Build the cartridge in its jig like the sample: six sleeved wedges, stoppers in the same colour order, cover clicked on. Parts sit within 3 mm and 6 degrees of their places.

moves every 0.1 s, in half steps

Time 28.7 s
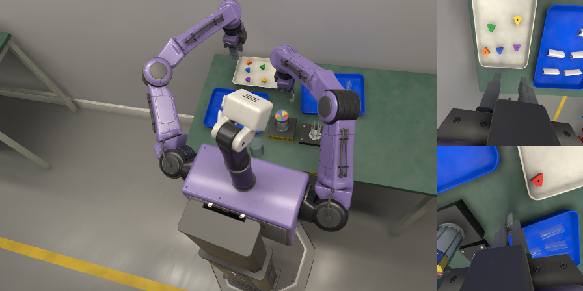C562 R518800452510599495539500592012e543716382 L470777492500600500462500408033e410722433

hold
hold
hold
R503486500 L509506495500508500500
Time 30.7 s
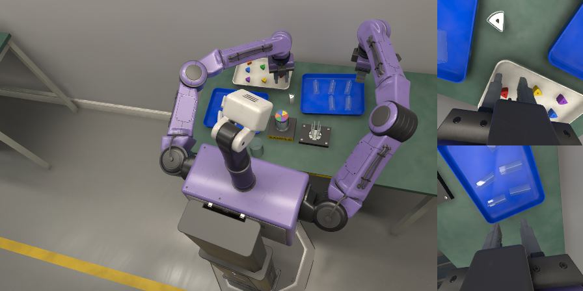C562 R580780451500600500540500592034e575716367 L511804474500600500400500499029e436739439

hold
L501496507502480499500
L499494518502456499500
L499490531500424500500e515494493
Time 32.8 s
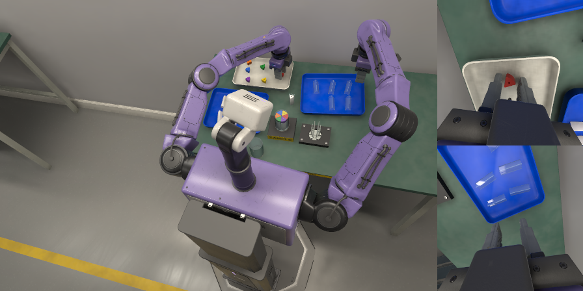C562 R580780451500600500540500592034e575716367 L511811487501600500450500413029e444741438

hold
L500500500500500503480
hold
L500500500500500500500
hold
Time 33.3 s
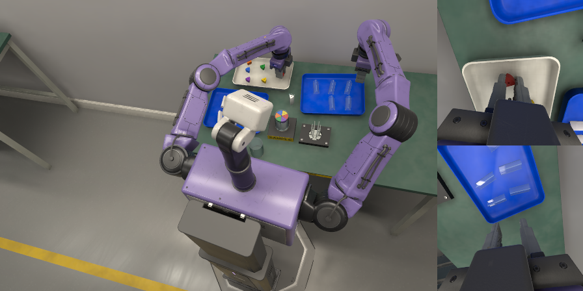C562 R580780451500600500540500592034e575716367 L511811487499600500450500413018e445741437

hold
hold
L499472498
L501444492500500503500
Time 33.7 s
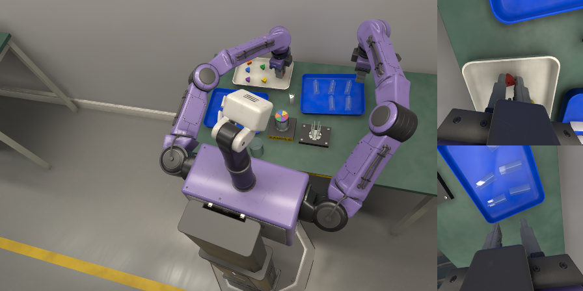C562 R580780451500600500540500592034e575716367 L511811487500600500450500413018e444741437

L509420460499496508500
L517418421498492514500e507442477
L525428385498488520500e514436469
L528442367497486522500e522438463
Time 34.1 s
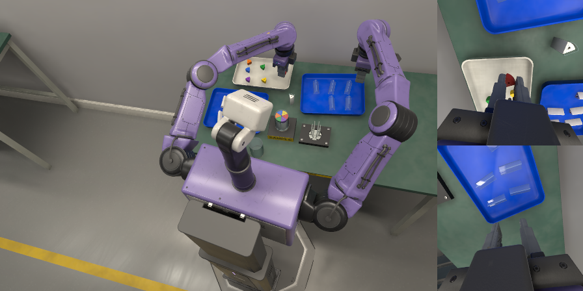C562 R580780451500600500540500592034e575717367 L513797476494600500454497411018e445732434

L529458364498484524500e534444459
L528472372499486521500e538454458
L520500406498490517500e532478470
L512524440499494511500
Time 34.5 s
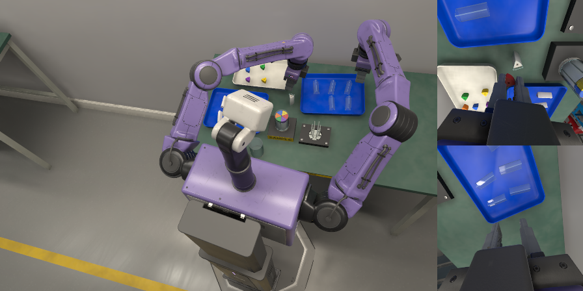C562 R580780451500600500540500592034e575716367 L518792455482598499461492408018e450723427

L505530474
L501520489498498501500
L500506497
hold
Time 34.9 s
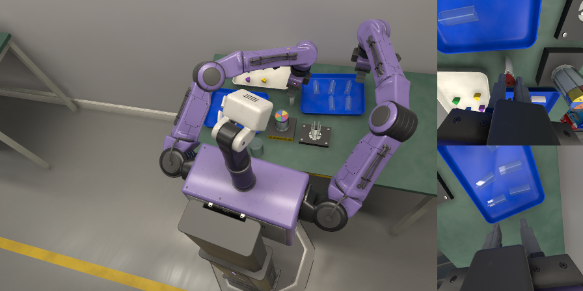C562 R580780451500600500540500592034e575716367 L519796452480598498463490408018e452724427

hold
hold
L501506502500504500500
L500510503500508500500
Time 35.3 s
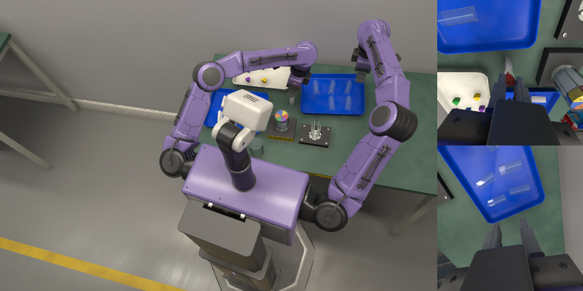C562 R580780451500600500540500592034e575716367 L519796452480598498463490408018e452724427

L501512502
L501510502
L503508500
L506506501500500497500
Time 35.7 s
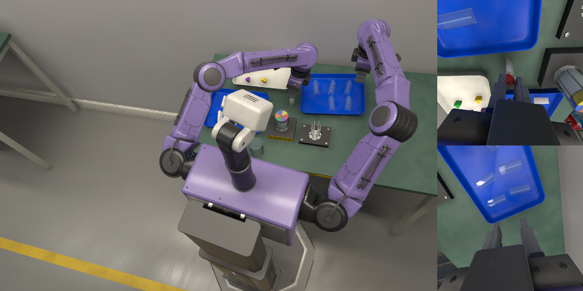C562 R580780451500600500540500592034e575716367 L519798452480598498460490409018e452725427

L503506500502500486500
L500506500503500475500
L497508500503500468500
L497512500503500468500
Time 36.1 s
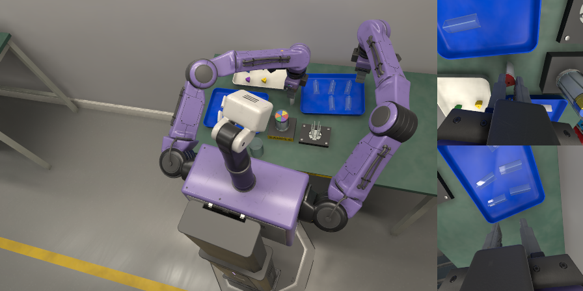C562 R580780451500600500540500592034e575716367 L519798452493600500459497409018e446724429

L499518498
L500524500
L500524500
hold
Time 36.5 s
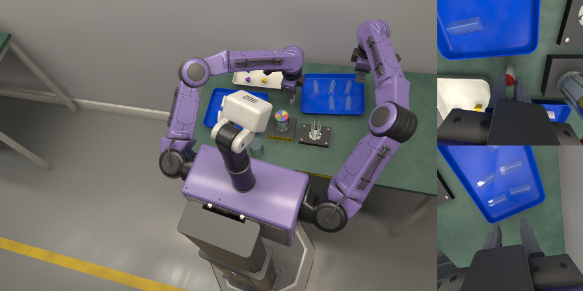C562 R580780450500600500540500592034e575716367 L519799452500600501459501409018e441723431

hold
hold
L502490499e494500502
L504458495500498500500
L516418472500486500500
